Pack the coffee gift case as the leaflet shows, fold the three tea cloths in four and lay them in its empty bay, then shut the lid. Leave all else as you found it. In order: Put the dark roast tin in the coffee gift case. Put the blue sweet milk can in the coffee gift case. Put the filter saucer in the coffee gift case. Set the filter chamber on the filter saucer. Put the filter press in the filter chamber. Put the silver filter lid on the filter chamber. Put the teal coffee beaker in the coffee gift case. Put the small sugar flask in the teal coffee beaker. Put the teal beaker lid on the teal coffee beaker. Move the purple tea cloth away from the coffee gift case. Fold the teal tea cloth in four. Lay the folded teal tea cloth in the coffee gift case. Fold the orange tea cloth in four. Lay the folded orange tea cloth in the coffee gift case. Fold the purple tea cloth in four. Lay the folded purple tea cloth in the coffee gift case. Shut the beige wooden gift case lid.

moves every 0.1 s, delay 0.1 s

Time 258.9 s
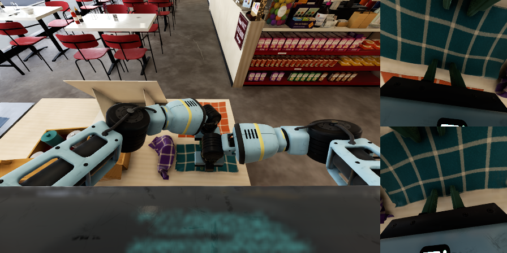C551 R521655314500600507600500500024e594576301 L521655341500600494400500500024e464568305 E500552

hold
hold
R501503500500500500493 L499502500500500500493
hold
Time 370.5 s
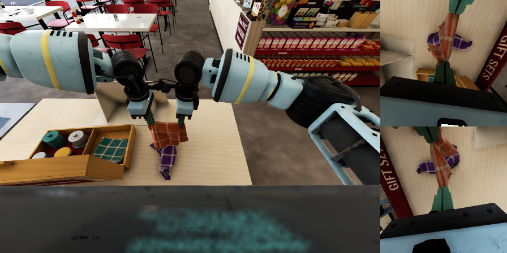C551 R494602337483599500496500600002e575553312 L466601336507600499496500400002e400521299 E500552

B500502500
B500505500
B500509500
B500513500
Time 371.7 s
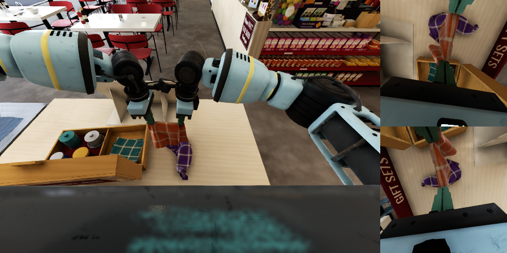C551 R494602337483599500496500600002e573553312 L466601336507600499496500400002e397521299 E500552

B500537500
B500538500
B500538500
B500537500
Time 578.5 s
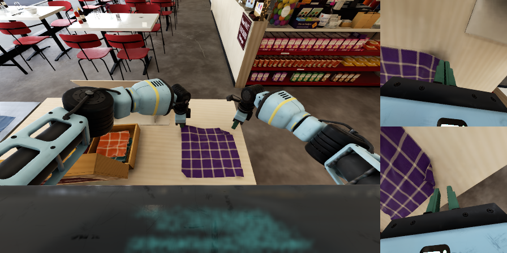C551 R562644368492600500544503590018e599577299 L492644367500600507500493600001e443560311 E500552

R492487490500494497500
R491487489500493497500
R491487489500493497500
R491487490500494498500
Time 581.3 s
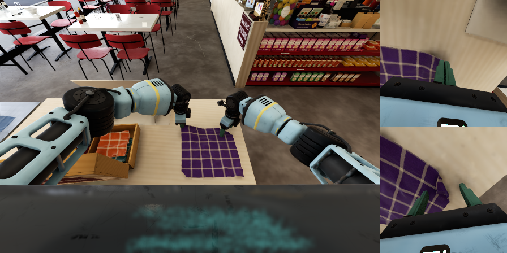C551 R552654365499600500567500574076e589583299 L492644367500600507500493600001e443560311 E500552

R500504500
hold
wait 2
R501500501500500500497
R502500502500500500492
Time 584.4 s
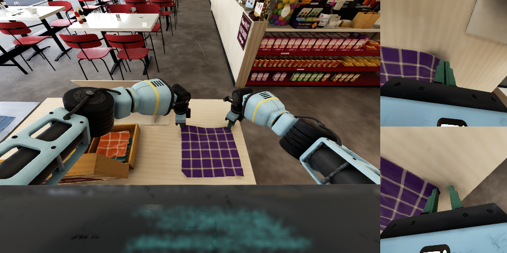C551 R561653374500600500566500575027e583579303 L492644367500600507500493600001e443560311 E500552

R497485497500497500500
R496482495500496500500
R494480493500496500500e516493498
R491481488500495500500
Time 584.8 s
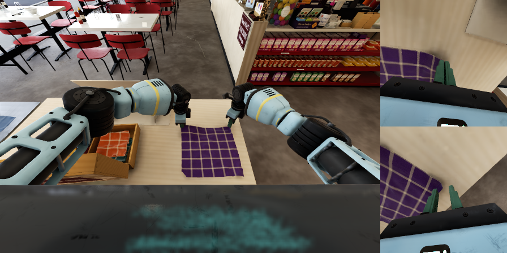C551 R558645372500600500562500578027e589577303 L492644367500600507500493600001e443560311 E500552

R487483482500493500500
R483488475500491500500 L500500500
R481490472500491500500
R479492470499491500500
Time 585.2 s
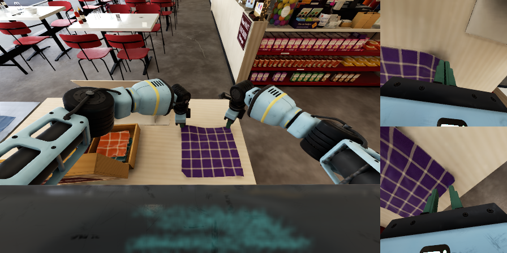C551 R552640362500600501553499585027e596578299 L492644367500600507500493600001e443560311 E500552

R479493470499491500500
R479493470500491500500
R479492470500491500500
R479492470499491500500
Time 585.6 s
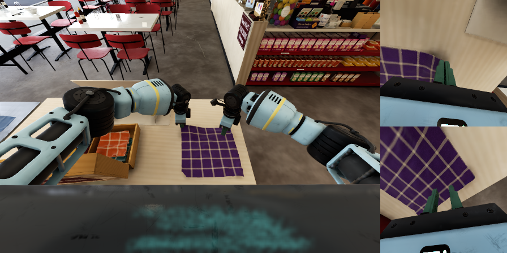C551 R542637349500600501541499591027e600580297 L492644367500600507500493600001e443560311 E500552

R478493470499491500500e501500500
R478494470500491500500
R478496471500491500500
R477501472500492500500
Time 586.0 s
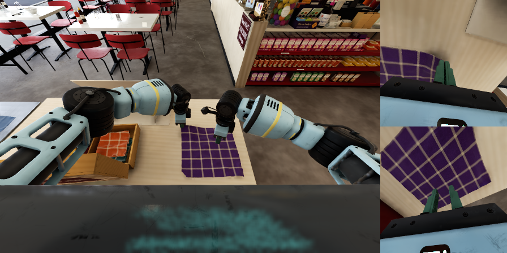C551 R533634336500600501528499596027e599580297 L492644366500600507500493600001e443560311 E500552

R475505474500494500500
R474508474500494500500
R474510475500494500500
R475511475500495500500
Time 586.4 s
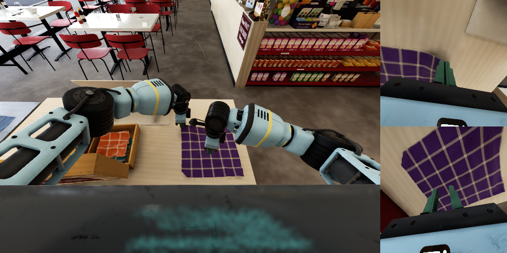C551 R522637324500600501519499598027e594585297 L492644367500600507500493600001e443560311 E500552

R474511475501495500500
R475511476501494500500
R476510477500494500500
R479508479500496500500
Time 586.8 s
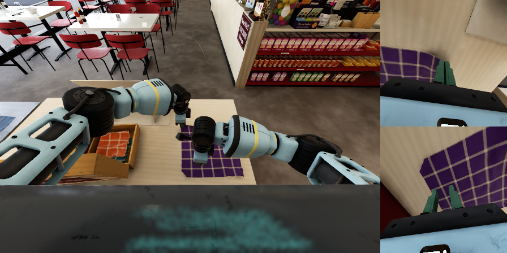C551 R511642314500600502510498599027e586589297 L492644367500600507500493600001e443560311 E500552

R482508482500496500500
R485507485500497500500
R488505488501497500500
R491504491
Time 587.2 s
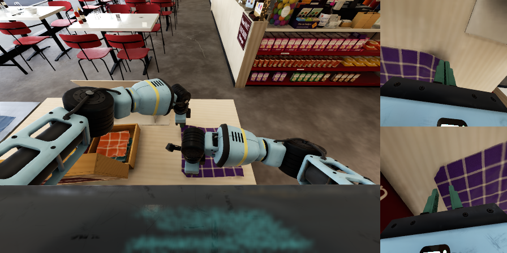C551 R504645307500600503505497600027e580592296 L492644367500600507500493600001e443560311 E500552

R493503494500499500500
R496501497
hold
hold
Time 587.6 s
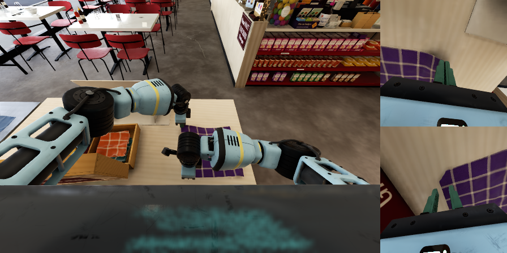C551 R502645305500600503504497600027e578593296 L492644367500600507500493600001e443560311 E500552

R500503500
R500505500
R500508500
R499510500
R499513499500499500500
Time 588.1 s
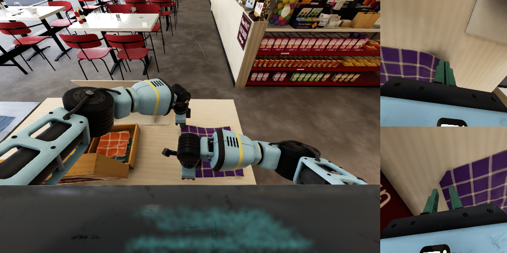C551 R502648305500600503504497600027e578594295 L492644367500600507500493600001e443560311 E500552

R499515499
R499515500
R499512500
R499508500
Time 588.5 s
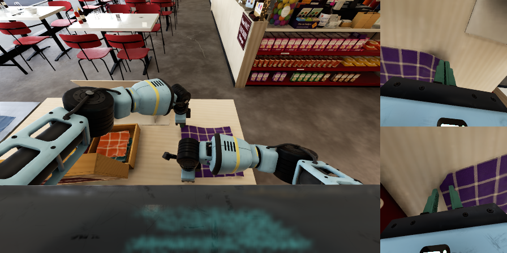C551 R501654305500600503503497600027e578596293 L492644367500600507500493600001e443560311 E500552

R500506500
hold
hold
hold
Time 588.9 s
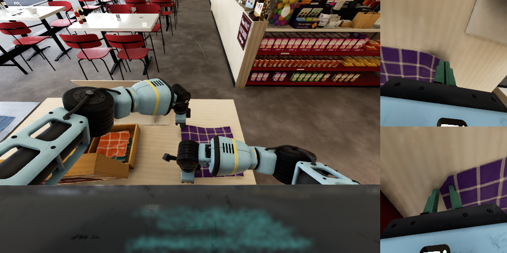C551 R501656305500600503503497600027e577597293 L492644367500600507500493600001e443560311 E500552

R500502500499500500496
hold
hold
hold
R500502499500500500494
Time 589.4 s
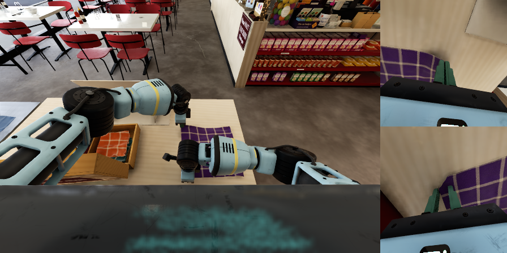C551 R501656305500600503503497600023e577597293 L492644367500600507500493600001e443560311 E500552

hold
hold
hold
R501502499499500500493
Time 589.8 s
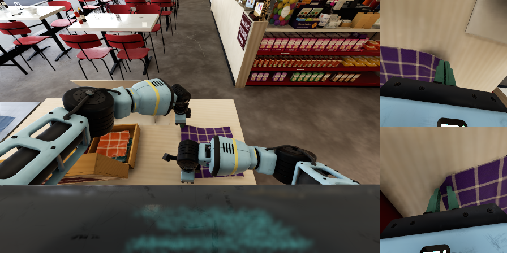C551 R501656305500600503503497600017e577597293 L492644366500600507500493600001e443560311 E500552

hold
hold
hold
R501502499500500500497
R501502499500500500504
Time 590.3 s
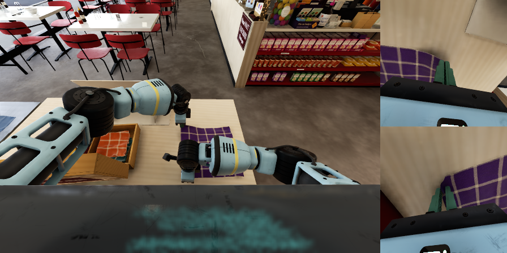C551 R501656305500600503504497600007e578597293 L492644367500600507500493600001e443560311 E500552

hold
hold
R500502499499500499490
hold
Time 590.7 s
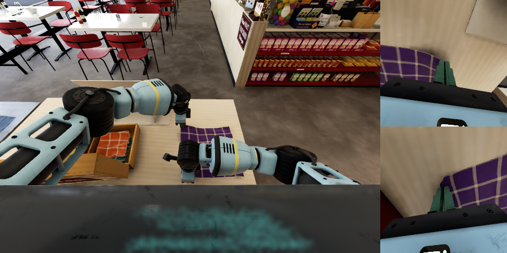C551 R501656305500600502503498600002e577597293 L492644367500600507500493600001e443560311 E500552

R501502500500500500500
hold
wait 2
R501500500
R501498501
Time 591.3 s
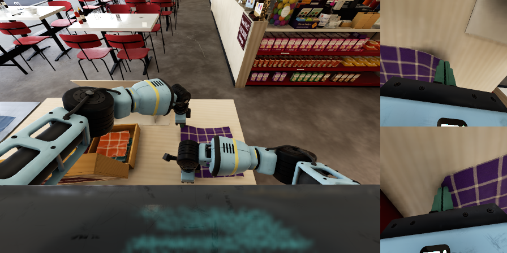C551 R501656305500600503503497600002e578597293 L492644367500600507500493600001e443560311 E500552

R500494501
R500490501
R500488501e500492505
R501487502
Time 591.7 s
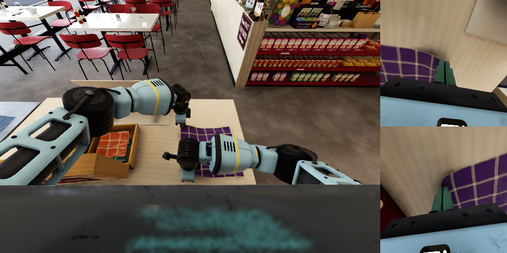C551 R501652305500600503503497600002e578595294 L492644367500600507500493600001e443560311 E500552

R500487502
R500490501
R500492500
R500495500
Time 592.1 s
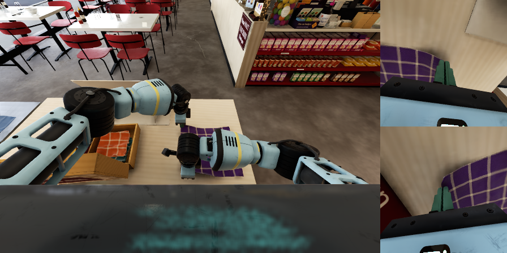C551 R501647306500600503504497600002e578593296 L492644367500600507500493600001e443560311 E500552

R500498500
R500499500
hold
hold
hold
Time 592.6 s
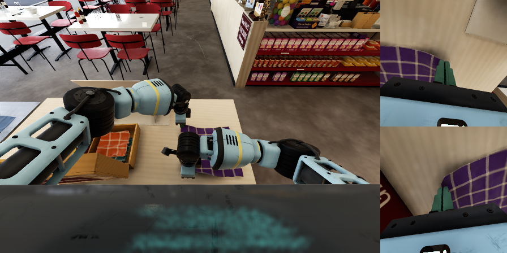C551 R501647306500600503504497600002e578593296 L492644367500600507500493600001e443560311 E500552

R500502500
R499504499
R499506499500500499500
R499507499
R499507500
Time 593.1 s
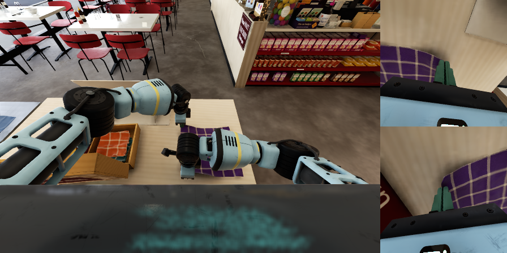C551 R501649306501600503504497600002e577593296 L492644367500600507500493600001e443560311 E500552

R500506501
R502504504
R503504506
R503503508
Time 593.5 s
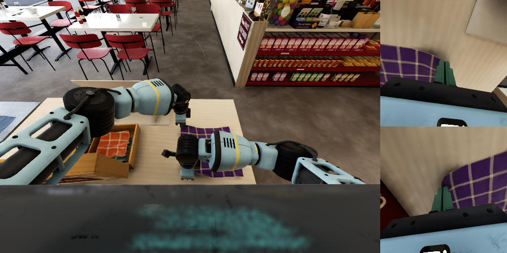C551 R501651307501600503503497600002e578594295 L492644367500600507500493600001e443560311 E500552

R504502508
R504502508
R503504507
R503504506
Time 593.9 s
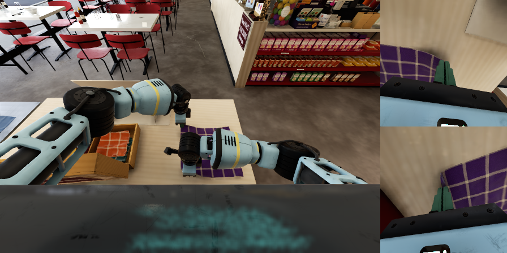C551 R503652310501600503504497600002e579593295 L492644367500600507500493600001e443560311 E500552

R502504505
R501504504
R501503503
hold
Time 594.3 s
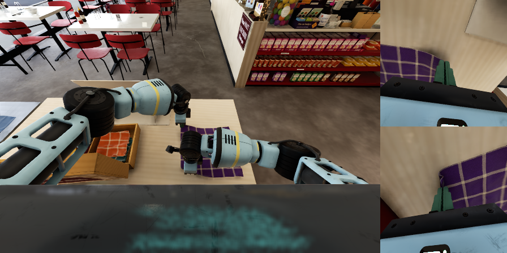C551 R504654312501600503504497600002e579593295 L492644367500600507500493600001e443560311 E500552

hold
R500501500
hold
hold
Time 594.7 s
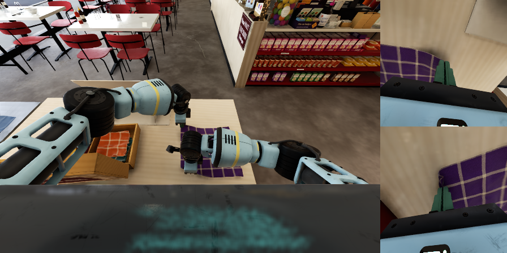C551 R504654313501600503504497600002e579593295 L492644367500600507500493600001e443560311 E500552

hold
R499499498
R498499496
R497499494
R497499493499501501500
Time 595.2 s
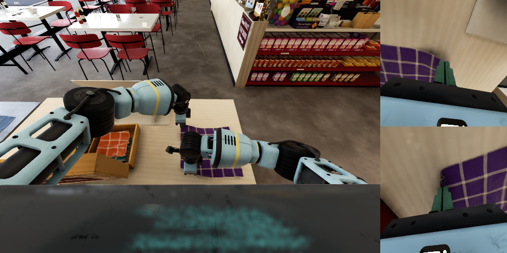C551 R503654311501600503503497600002e579594295 L492644367500600507500493600001e443560311 E500552

R496499492
R496499492
R497501492
R498503492
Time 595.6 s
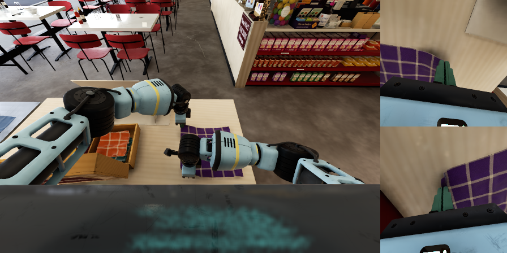C551 R502654307500600502504498600002e578595294 L492644367500600507500493600001e443560311 E500552

R498503494
R498501496
hold
R500501499
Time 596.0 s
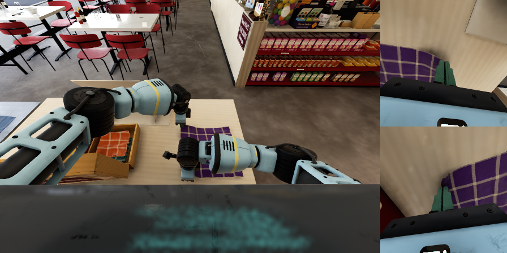C551 R501654306500600502504498600002e577596294 L492644367500600507500493600001e443560311 E500552

hold
hold
hold
R500500500500500500518
hold
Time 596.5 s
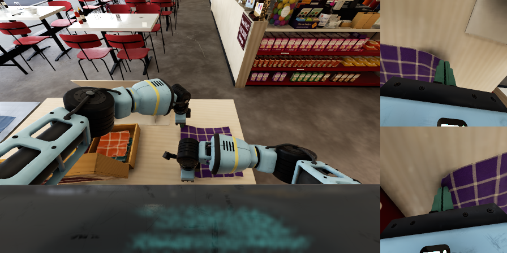C551 R501655306500600502504498600007e578596294 L492644367500600507500493600001e443560311 E500552

hold
hold
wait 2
R501497500500500500507
R501495500
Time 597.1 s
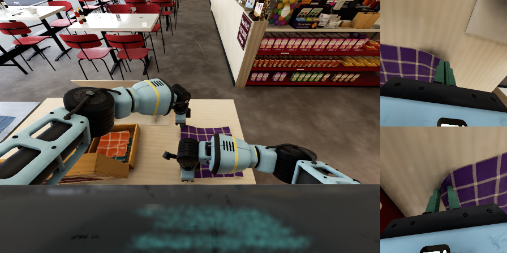C551 R501655305500600502504498600021e578596294 L492644367500600507500493600001e443560311 E500552

R502492499
R503490498501499500500
R505488500
R506488502
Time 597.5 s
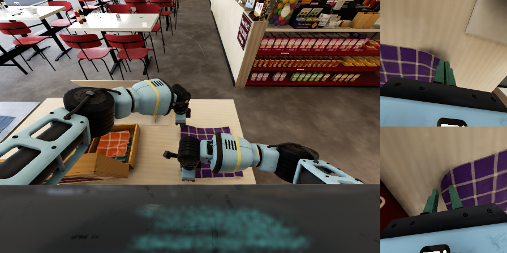C551 R503650305500600503503497600027e579594295 L492644367500600507500493600001e443560311 E500552

R509489504
R512491505
R511493505
R509494505
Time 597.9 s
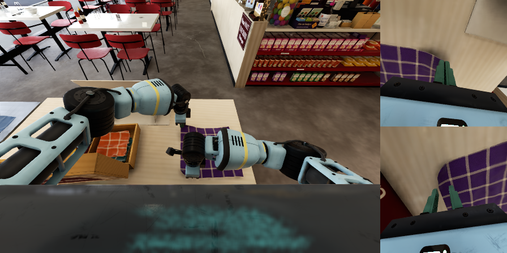C551 R507646307500600503504497600027e584592295 L492644367500600507500493600001e443560311 E500552

R507495504
R505497503
hold
hold
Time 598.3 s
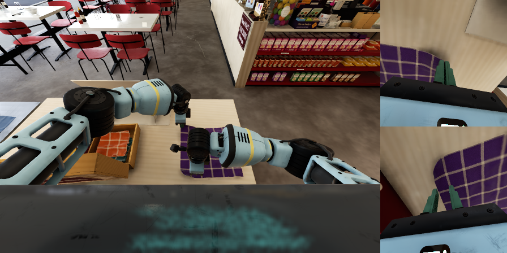C551 R509644308500600503504497600027e586591295 L492644367500600507500493600001e443560311 E500552

hold
R502499502
R505499506
R508498510
R510498513
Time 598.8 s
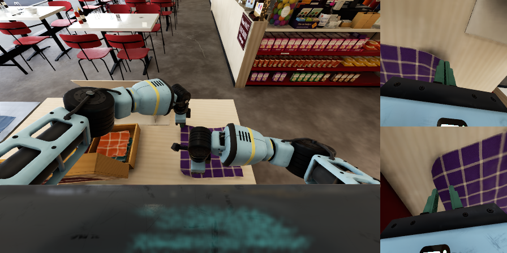C551 R511644310500600503504497600027e587590296 L492644367500600507500493600001e443560311 E500552

R512498516501499500500
R515498519
R517497522
R520497525500499500500
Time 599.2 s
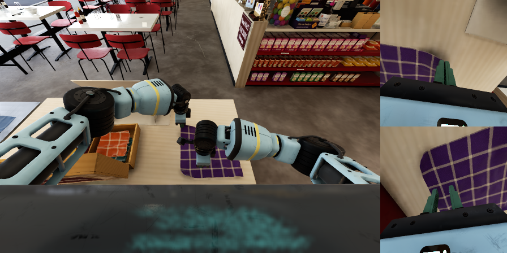C551 R517643318500600503503497600027e592587296 L492644367500600507500493600001e443560311 E500552

R522496528501499500500
R522496529e513487503
R522497528501499500500
R523497529
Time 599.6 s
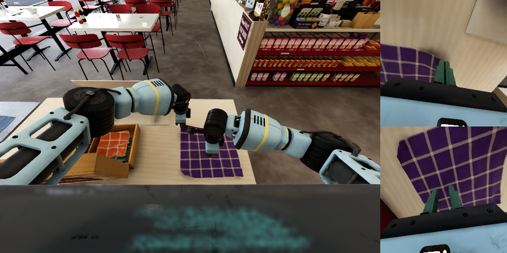C551 R526641330500600504502496600027e597582297 L492644367500600507500493600001e443560311 E500552

R522498529501499500500
R522501529
R522503529501499500500
R521504530
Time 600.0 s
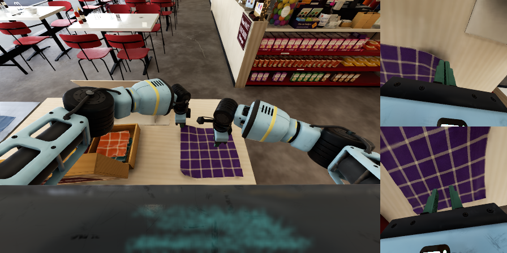C551 R536641342500600505500495600027e600579297 L492644367500600507500493600001e443560311 E500552

R521504530
R521504529501499500500
R521504528
R520504527501499500500
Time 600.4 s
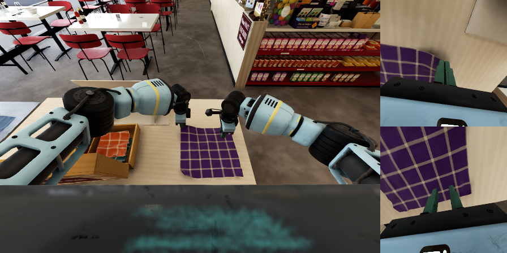C551 R545643355500600506499494600027e599578298 L492644367500600507500493600001e443560311 E500552

R517503524
R515503521
R512503517
R510502514501499500500
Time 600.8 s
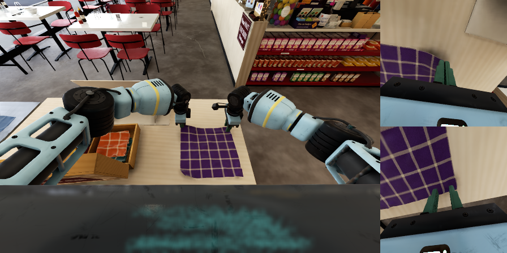C551 R553645365500600506498494600027e596577300 L492644367500600507500493600001e443560311 E500552

R508501511
R506501508
hold
hold
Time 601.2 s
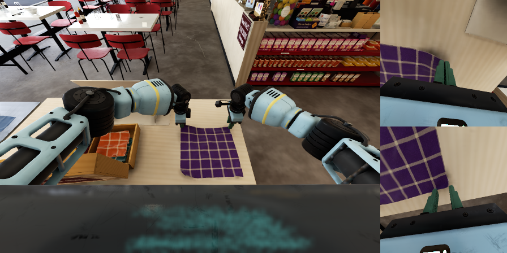C551 R556645370500600507497493600027e595576301 L492644367500600507500493600001e443560311 E500552

R500500500
hold
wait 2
R500502501
R499505502
